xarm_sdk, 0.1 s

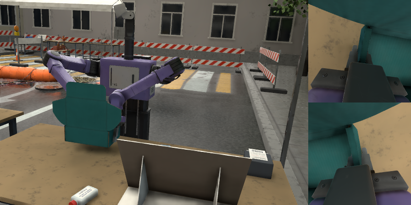R 550 -121 855, 31 1 -95, 3 -100 0, 14. L 547 104 856, 32 1 -95, 3 -100 0, 14. Base. Camera 1731 596 1388, -94 -23 -25, -25 97 6
right.set_servo_cartesian([549.9, -120.8, 854.8, -180.0, -18.3, 1.4])
right.set_gripper_position(124)
left.set_servo_cartesian([547.1, 104.5, 855.7, 179.9, -18.5, 1.6])
left.set_gripper_position(124)
base.move(0.0, 0.0, 0.0)

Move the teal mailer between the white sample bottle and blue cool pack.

right.set_servo_cartesian([551.6, -121.4, 858.4, -180.0, -18.1, 1.5])
right.set_gripper_position(87)
left.set_servo_cartesian([548.6, 103.6, 859.4, 179.8, -18.2, 1.6])
left.set_gripper_position(89)
base.move(0.1, 0.0, 0.0)
